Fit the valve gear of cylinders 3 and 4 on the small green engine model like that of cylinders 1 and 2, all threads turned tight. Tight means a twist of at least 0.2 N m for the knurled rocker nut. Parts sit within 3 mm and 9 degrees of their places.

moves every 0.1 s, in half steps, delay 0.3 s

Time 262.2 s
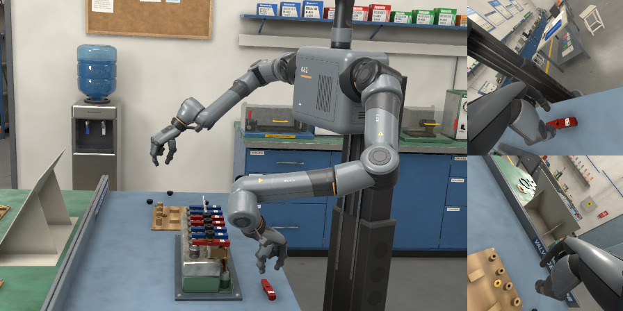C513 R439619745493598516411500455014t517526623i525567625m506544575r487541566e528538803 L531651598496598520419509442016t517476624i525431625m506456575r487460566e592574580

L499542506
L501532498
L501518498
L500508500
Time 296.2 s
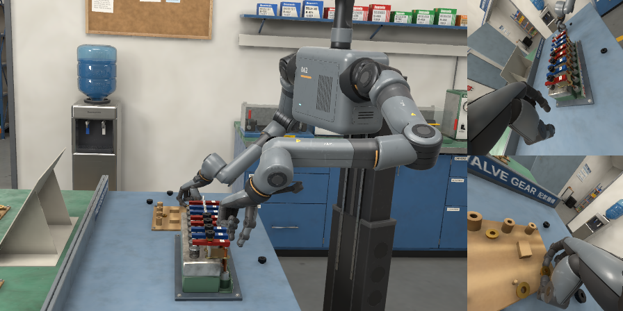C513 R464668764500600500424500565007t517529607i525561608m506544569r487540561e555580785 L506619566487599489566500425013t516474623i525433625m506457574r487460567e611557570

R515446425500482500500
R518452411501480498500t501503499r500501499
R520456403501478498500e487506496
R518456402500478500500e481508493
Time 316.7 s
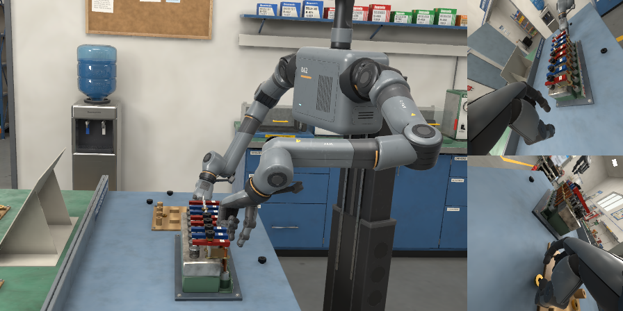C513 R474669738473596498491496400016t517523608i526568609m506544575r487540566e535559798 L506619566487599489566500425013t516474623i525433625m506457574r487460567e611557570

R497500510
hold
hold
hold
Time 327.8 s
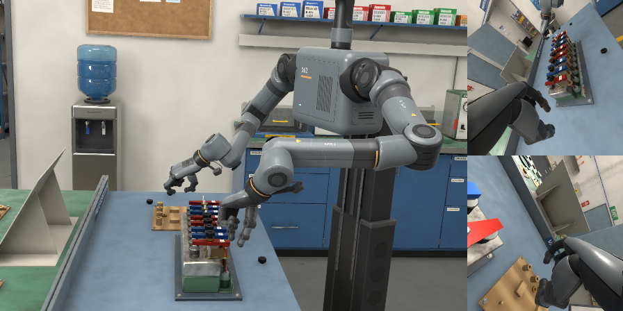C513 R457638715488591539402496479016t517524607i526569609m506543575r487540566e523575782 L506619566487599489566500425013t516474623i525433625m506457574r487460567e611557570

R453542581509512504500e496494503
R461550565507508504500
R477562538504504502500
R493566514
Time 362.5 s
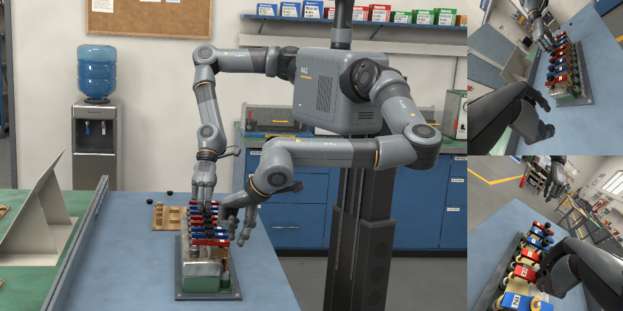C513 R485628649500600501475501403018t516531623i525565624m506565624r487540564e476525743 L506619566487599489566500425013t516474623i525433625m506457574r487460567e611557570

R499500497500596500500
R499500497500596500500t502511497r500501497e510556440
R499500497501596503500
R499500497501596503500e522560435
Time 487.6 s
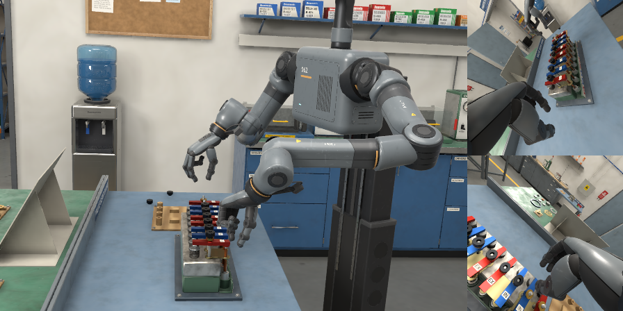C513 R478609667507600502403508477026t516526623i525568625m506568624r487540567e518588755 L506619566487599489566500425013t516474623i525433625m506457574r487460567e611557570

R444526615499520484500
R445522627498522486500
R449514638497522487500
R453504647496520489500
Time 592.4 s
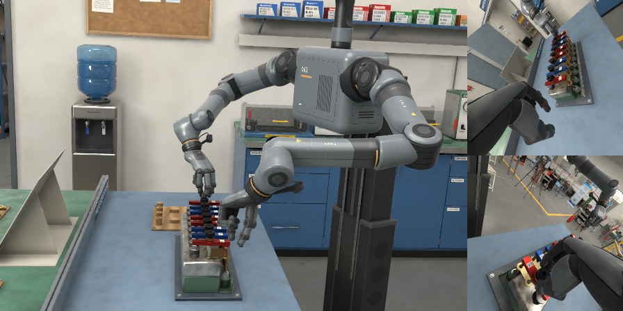C513 R481627685501600500553500415024t517526623i525568624m506567625r487540567e500551780 L506619566487599489566500425013t516474623i525433625m506457574r487460567e611557570

R499502502500540500500t500505498i500499499m500497498r500500499
R499502502502574501500t501508498i500497499m500496498r500500497e537496538
R502500501500590500500i500495499m500495498
R504500500499592502500t501508498i500494499r500500497e569540537
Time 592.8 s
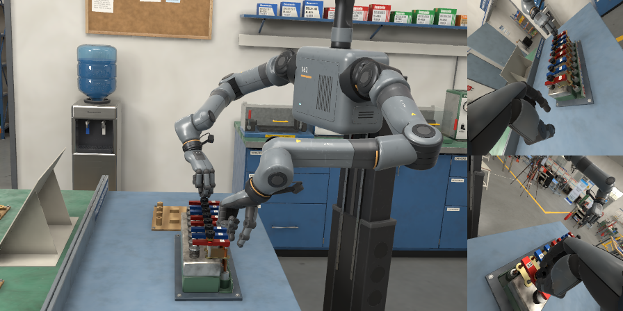C513 R481627685501600501546500411020t517529624i525566625m506565625r487540567e501551781 L506619566487599489566500425013t516474623i525433625m506457574r487460567e611557570

R504500497499592502500t501508498r500500497
R504500497499596502500m500495498r500500497
R501500498499598502500t502509498r500500497
R501500498501598503500r500500497
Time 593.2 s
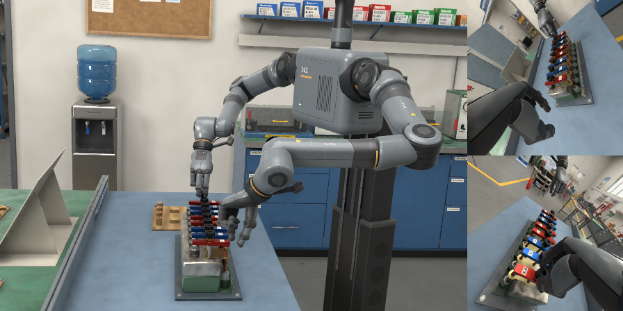C513 R481627685501600501482502402017t516531623i525565624m506564624r487540563e511554789 L506619566487599489566500425013t516474623i525433625m506457574r487460567e611557570

R501500498501598503500
R499500497501598503500r500501498
R499500497502598501500
R499500497502596501500e542564398
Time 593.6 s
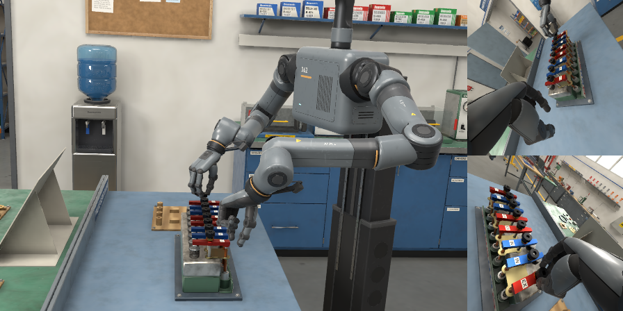C513 R481627685501600500422501438017t516531623i525565624m506563624r487540559e532576785 L506619566487599489566500425013t516474623i525433625m506457574r487460567e611557570

R499500497502596501500t502510497m500496499r500501499
R498500499502596501500
R498500499502598501500e514530382
R496500498502596501500
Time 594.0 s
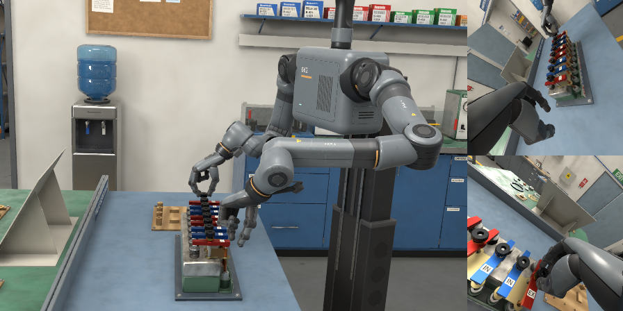C513 R481627684501600500400501505017t516530623i525565624m506563624r487541558e545592766 L506619566487599489566500425013t516474623i525433625m506457574r487460567e611557570

R498500499503568499500
R498500499501530498500
hold
R500500500500500500500
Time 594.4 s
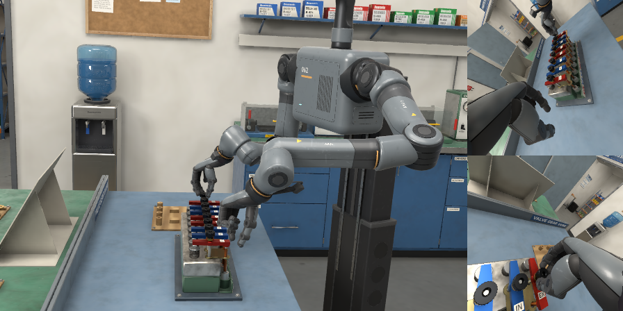C513 R481627684500600500427500568017t516530623i525564624m506563624r487542557e549599742 L506619566487599489566500425013t516474623i525433625m506457574r487460567e611557570

Rt502509498i500497499m500497499r500501499
R498500499t501504499i500498499m500499499
R498500499500498500500t499500500i500501500m500501500r500499500
R498500499500496500500t500499500m500501500r500499501
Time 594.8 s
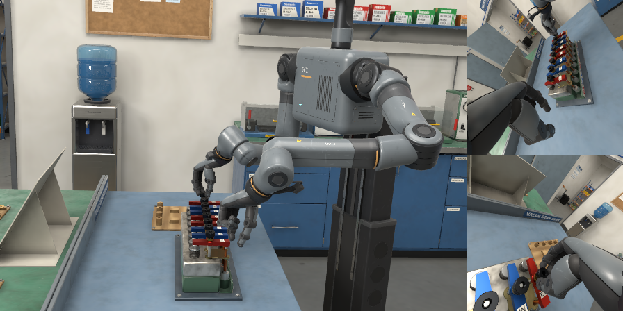C513 R481627684501600500431501573017t516530623i525564624m506563624r487542557e549599737 L506619566487599489566500425013t516474623i525433625m506457574r487460567e611557570

R500500500500492500500t500498500i500502500m500502500
R500500500500466500500i500502500m500502500
R500500500500430500500t500499500e489490584
R501500503500410500500
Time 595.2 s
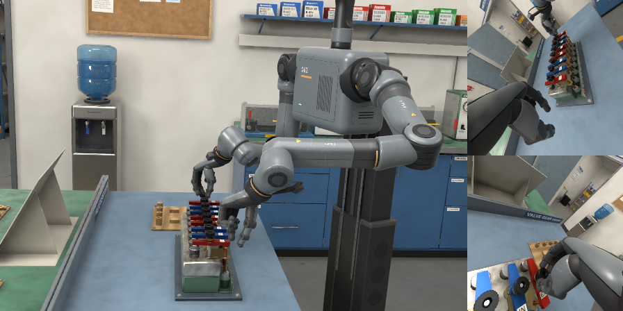C513 R481627684501600500430500571020t516528623i525565624m506564624r487542557e549599737 L506619566487599489566500425013t516474623i525433625m506457574r487460567e611557570

R503500504501404498500
R503500504499404497500i500499500e472458614
R502500501498404499500
R500500500498404499500m500501500r500500501
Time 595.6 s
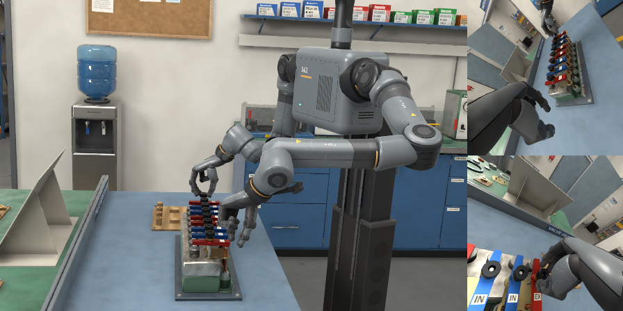C513 R481627684500600501404500526023t516527623i525567624m506566624r487542557e548597752 L506619566487599489566500425013t516474623i525433625m506457574r487460567e611557570

R500498500498402499500i500501500r500499503e442422594
R501498503498402499500t501499500m500502500r500499505
R499498502498404499500m500501500r500499505
R497498501498402499500r500499505
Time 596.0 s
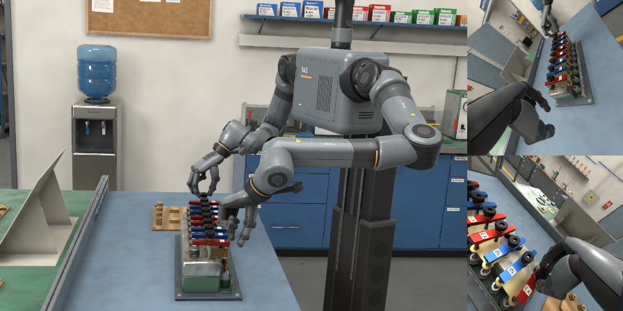C513 R481628684501600501410501456023t516527623i525566624m506566624r487542558e541587775 L506619566487599489566500425013t516474623i525433625m506457574r487460567e611557570

R497498501499402497500r500499504
R495498502499408497500r500500503
R495498502498412499500e417422478
R495498502499412497500
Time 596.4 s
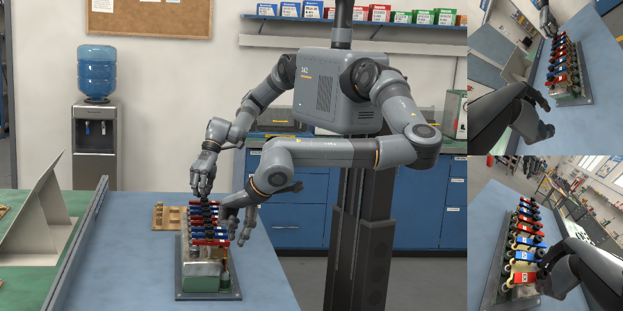C513 R482628685500600502464501407025t517526623i525567624m506568624r487540564e523566789 L506619566487599489566500425013t516474623i525433625m506457574r487460567e611557570

R497498501499408497500
R501494498499424497500
R501496498499462497500
hold
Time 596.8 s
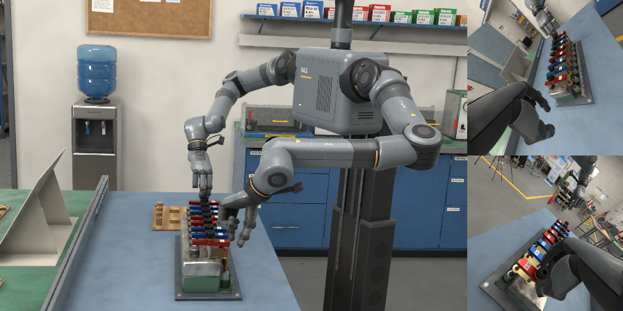C513 R481628685500600501530501405025t517526623i525568624m506567624r487540566e504549786 L506619566487599489566500425013t516474623i525433625m506457574r487460567e611557570

hold
R502500501500500500500
hold
hold
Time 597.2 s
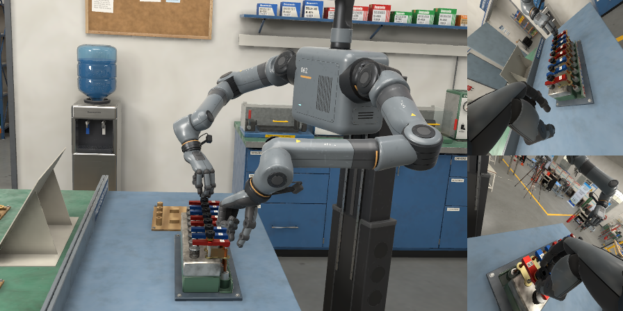C513 R481627685501600500553500415025t517526623i525568624m506567624r487540566e499550780 L506619566488599489566500425013t516474623i525433625m506457574r487460567e611557570

hold
Rt500502500i500498500m500498500
R500500500500502500500t500504500i500496500m500495500
R500500500500506500500
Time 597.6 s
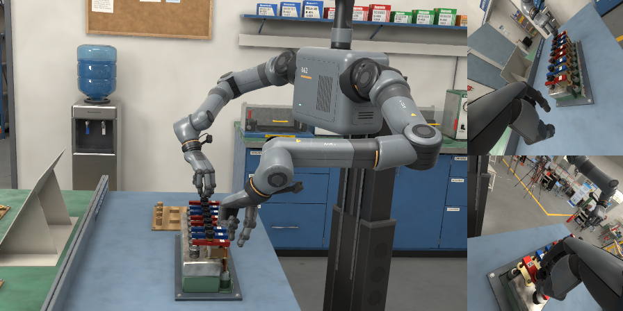C513 R481627685501600500553500415025t517526623i525568624m506567624r487540566e499550780 L506619566487599489566500425013t516474623i525433625m506457574r487460567e611557570

R500500500500516500500t500504500i500501500m500496500
R499500502502546501500t500501500i500499500m500499500
R500502504502574501500t501506499i500497500m500498499r500500499
R504500502500586500500t501509498i499493499m500496498r500500497e551510541
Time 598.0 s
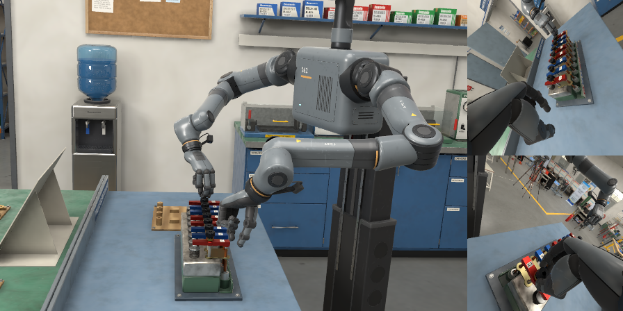C513 R481627685501600500550500414020t517528623i525566625m506564625r487540566e499550780 L506619566487599489566500425013t516474623i525433625m506457574r487460567e611557570

R504498500499588502500t501510497m500495497
R504500497499590502500t501511497i499492498m500493498r500500497
R504500497499594502500r500500497
R501500498499598502500i499494498
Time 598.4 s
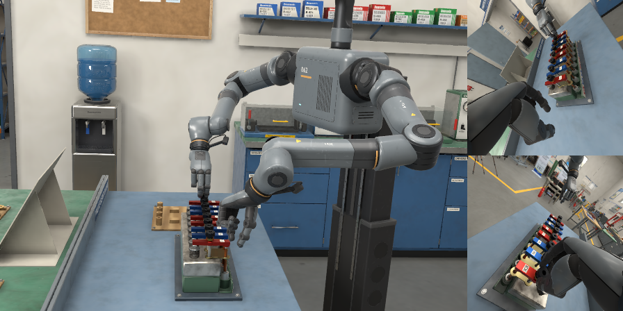C513 R481628685501600502499502400018t516531623i525566625m506564625r487541565e506549787 L506619566487599489566500425013t516474623i525433625m506457574r487460567e611557570

R501500498499598502500t503511497r500500497
R501500498501598503500
R501500498501598503500r500501497
R499500497501596503500
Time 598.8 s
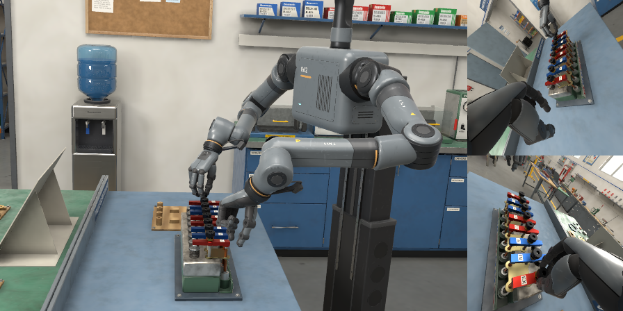C513 R481628685502600501434501425017t516531623i525564625m506563625r487541561e524568788 L506619566488599489566500425013t516474623i525433625m506457574r487460567e611557570

R499500497502598501500e542570398
R499500497502596501500r500501498
R499500497502596501500
R496500498502596501500
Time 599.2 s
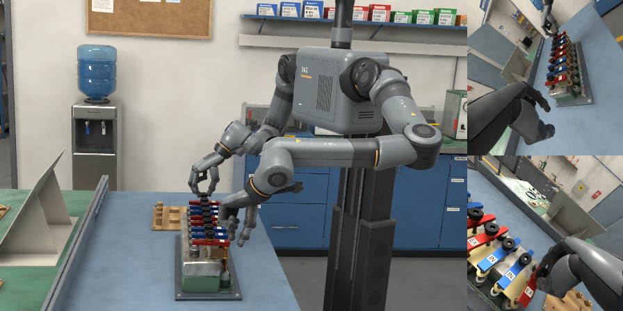C513 R481628684501600500401501487017t517530623i525564624m506562625r487541558e541588773 L506619566487599489566500425013t516474623i525433625m506457574r487460567e611557570

R496500498502596501500e510522382
R499500497502570501500
hold
R498498499501506498500
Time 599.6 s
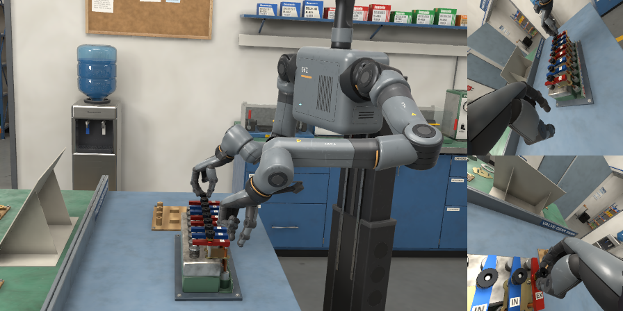C513 R481628684501600500417501556017t516530623i525564624m506562625r486542556e547598749 L506619566487599489566500425013t516474623i525433625m506457574r487460567e611557570

hold
Rt502511497i500495499m500495498
Rt501505499i500498500m500498499
R498500499500498500500t499500500i500501500m500501500
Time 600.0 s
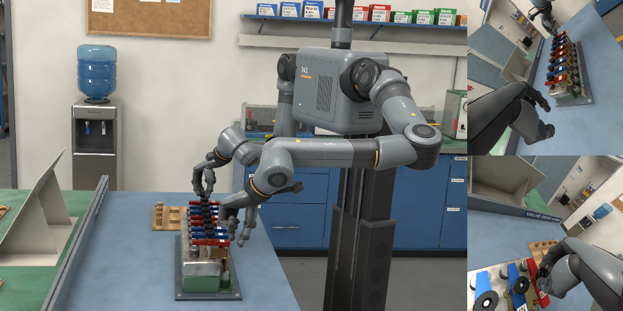C513 R481627684501600500431500573017t516530623i525564624m506562625r486542556e547599738 L506619566487599489566500425013t516474623i525433625m506457574r487460567e611557570

R498500499499496502500t500499500m500501500
R498500499500494500500t500498500i500502500m500502500
R500500500500466500500t501498500i500502500m500502500
R500500500500430500500i500502500m500502500
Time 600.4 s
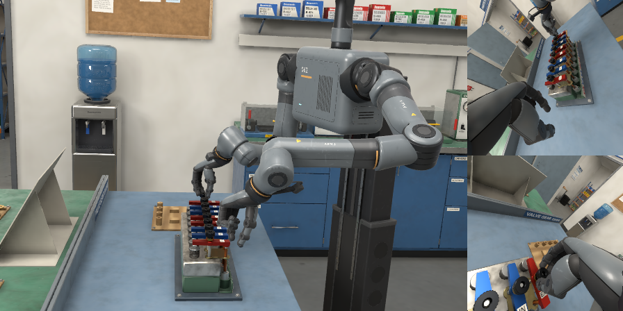C513 R481627684501600501431500572019t516529624i525565625m506563625r486542556e547599738 L506619566487599489566500425013t516474623i525433625m506457574r487460567e611557570

R503500504498410499500t500499500i500501500m500502500e482478612
R503500504498404499500
R503500504500402500500r500500501
R501500503500404500500t500499500m500501500r500499505e466440608
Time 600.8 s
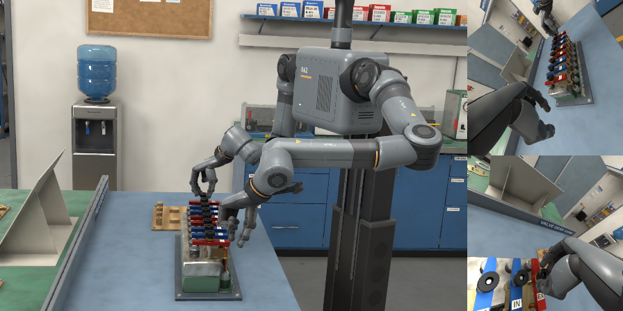C513 R481627684500600501410500544023t516527624i525567625m506566625r486542556e547598747 L506619566487599489566500425013t516474623i525433625m506457574r487460567e611557570

R500500500499404497500
R500500500499404497500r500499505
R499498502498404499500r500499505
R498498504498404499500r500499505e415394563
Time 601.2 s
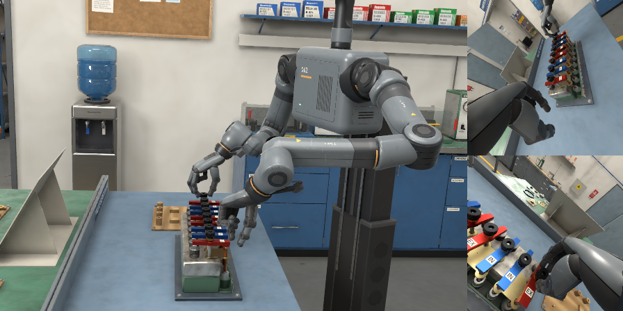C513 R481628684500600501404501472025t516526623i525567625m506567625r487542559e541589772 L506619566487599489566500425013t516474623i525433625m506457574r487460567e611557570

R499498502498402499500
R497498501499404497500
R495498502499408497500
R494498504499412497500e419422475
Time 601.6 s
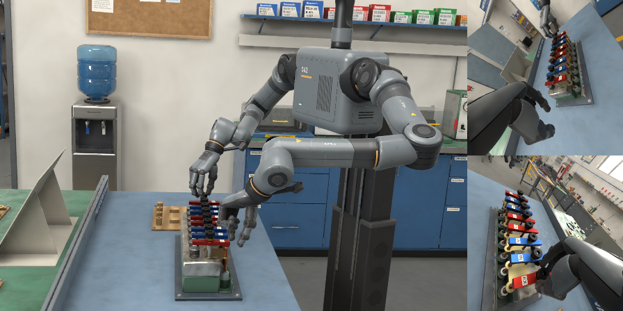C513 R482628685500600502447501415025t516526623i525567625m506568625r487540565e526570788 L506619566487599489566500425013t516474623i525433625m506457574r487460567e611557570

R495498502499412497500
R497498501499410497500
R501496498499426497500
R504498497499460497500
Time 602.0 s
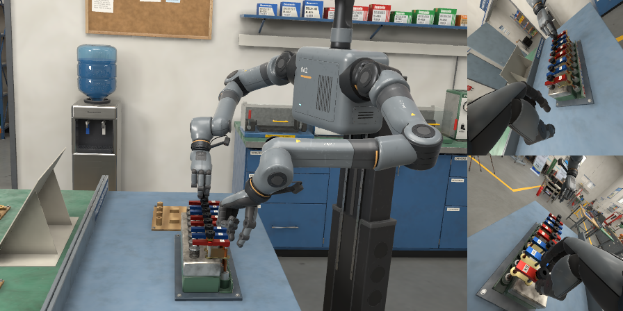C513 R481628685500600502513502401025t516526623i525568625m506568625r487540566e506549787 L506619566488599489566500425013t516474623i525433625m506457574r487460567e611557570

R501498498m500502500
hold
hold
hold
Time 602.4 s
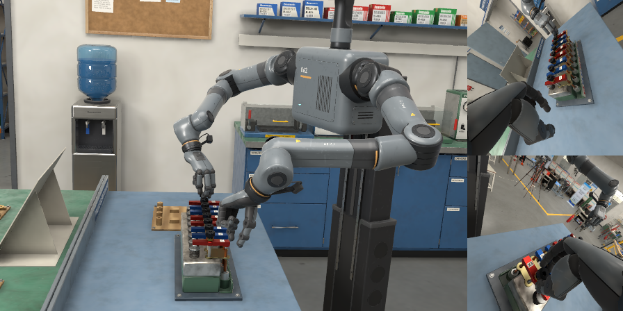C513 R481628685501600500554500416025t516526623i525568625m506567625r487540566e498548780 L506619566488599489566500425013t516474623i525433625m506457574r487460567e611557570

Rt501505500i500495500m500495500
R497500501500502500500
R500500500500508500500i500495500m500495500
R500500500500516500500t500501499i500498499m500499499
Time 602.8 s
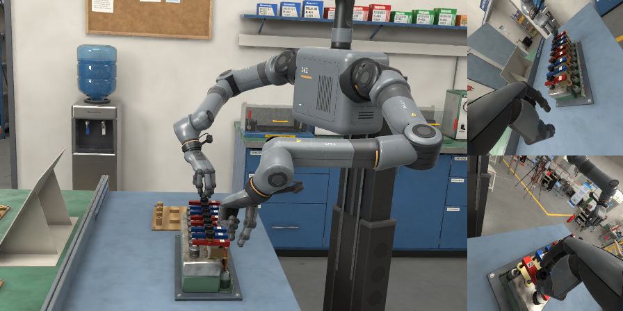C513 R481627685501600500553500416026t516526623i525567625m506568625r487540566e498548780 L506619566487599489566500425013t516474623i525433625m506457574r487460567e611557570

R499502502502544501500t500505499i500496499m500498499r500500499
R501502503502574501500t501508498i500496499m500497499r500500497e540500540
R502500501499586502500t501506499m500498499e560524546
R502500501497588501500t501507498i500495498r500500497
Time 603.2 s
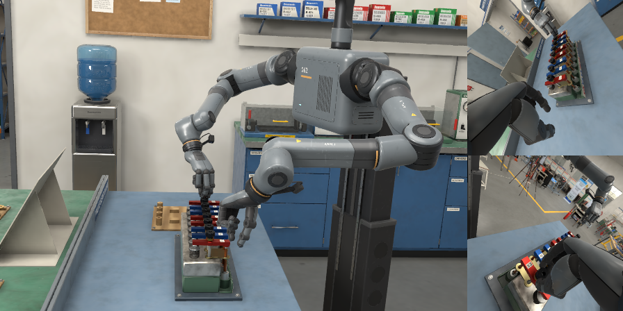C513 R481627685501600501544500410020t517529623i525565625m506564625r487540566e498548781 L506619566487599489566500425013t516474623i525433625m506457574r487460567e611557570

R503502499499590502500t502508498i500494498m500497499r500500497e585580522
R501502498499594502500t502509498m500496499
R501500498499596502500i500494499r500500497
R501500498501598503500t502510497r500500497
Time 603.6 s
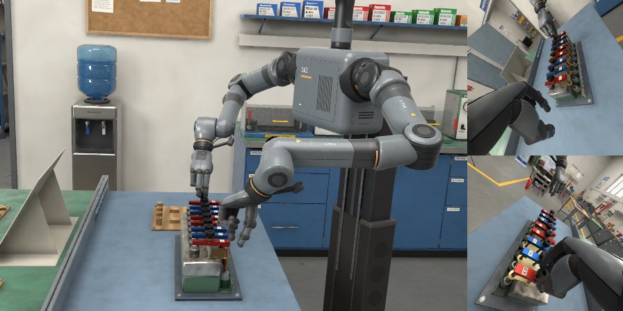C513 R481628685501600501482501402018t516530623i525565625m506564624r487540563e509552789 L506619566487599489566500425013t516474623i525433625m506457574r487460567e611557570

R501500498502598501500
R499500497502598501500m500496498r500501498e568590422
R498502499502596501500
R498500499502596501500
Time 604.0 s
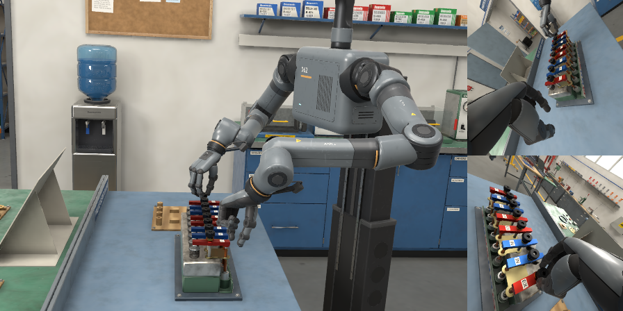C513 R481627684501600500422501438017t516531623i525565625m506564624r487540559e531575786 L506619566487599489566500425013t516474623i525433625m506457574r487460567e611557570

R498500499502596501500m500497499r500501499
R498500499502596501500e522544386
R498500499503596499500
R498500499503596499500e500520388
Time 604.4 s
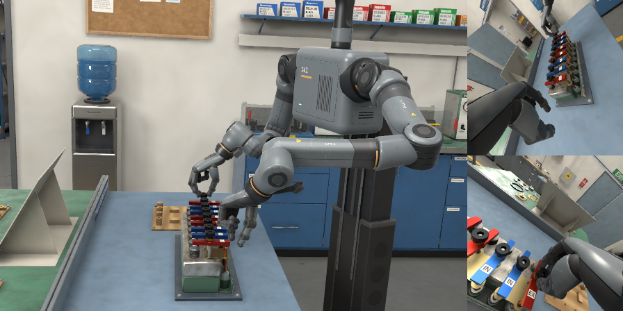C513 R481627684501600499400501505017t516530623i525564625m506563624r487541558e543592767 L506619566487599489566500425013t516474623i525433625m506457574r487460567e611557570

R498500499503568499500
R500500500503528499500
R500500500501506498500
Rt504510498m500498499r500501499
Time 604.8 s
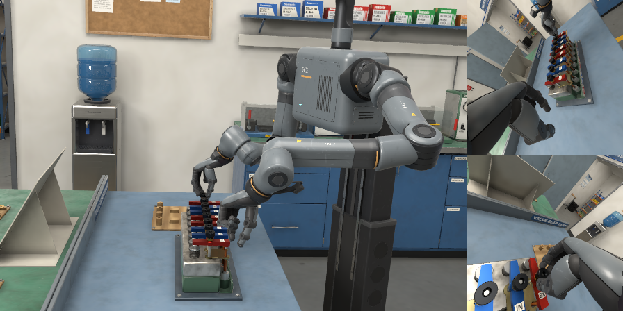C513 R481627684500600500427500568017t516530623i525564625m506563624r487542557e547599743 L506619566487599489566500425013t516474623i525433625m506457574r487460567e611557570

Rt503506499i500497499m500499500
Rt501503500i500499500
R500500500500498500500t499500500i500500499m500501500r500499501
R500500500500496500500t499499500i500501500
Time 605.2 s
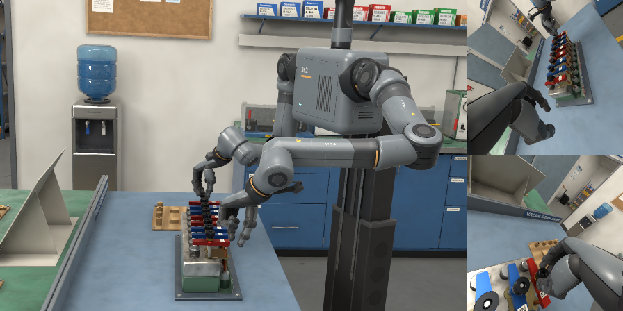C513 R481627684501600500431500573017t516530623i525564625m506563624r486543556e546599739 L506619566487599489566500425013t516474623i525433625m506457574r487460567e611557570

R500500500500492500500t500499500i500501500m500502500
R499500502500466500500t500498499i500502500m500502500
R499500502500432500500m500502500e486488585
R501500503500410500500
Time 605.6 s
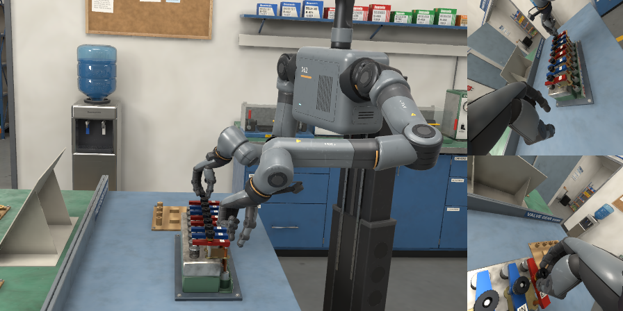C513 R481627684501600500430500571020t515528623i525565625m506564624r487542557e546599739 L506619566487599489566500425013t516474623i525433625m506457574r487460567e611557570

R503500504498402499500
R503500504498402499500e471450615
R502500501500404500500
R503500499498402499500t500500501i500501500r500499502
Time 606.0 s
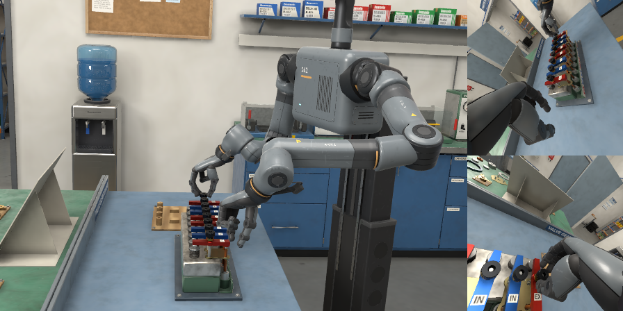C513 R481628684500600501404500527024t516526623i525567625m506567624r487542557e544597754 L506619566487599489566500425013t516474623i525433625m506457574r487460567e611557570

R500498500498402499500t501500501m500501500r500499505
R499498502498402499500r500498506e428404576
R499498502499402497500t501500500r500499506
R499498502499404497500r500500505
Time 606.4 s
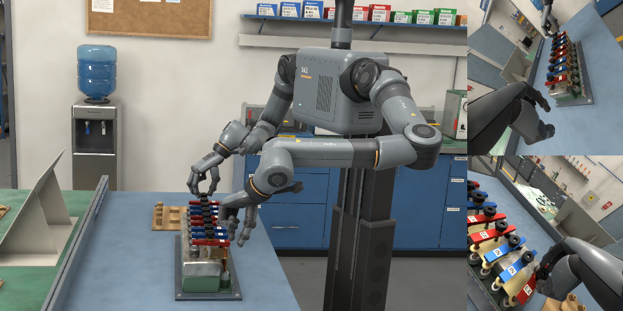C513 R481628684500600501410501456024t515526623i525567625m506567624r487541558e537585777 L506619566487599489566500425013t516474623i525433625m506457574r487460567e611557570

R497498501498404499500
R497498501498408499500
R495498502499412497500
R495498502499416497500e436452463
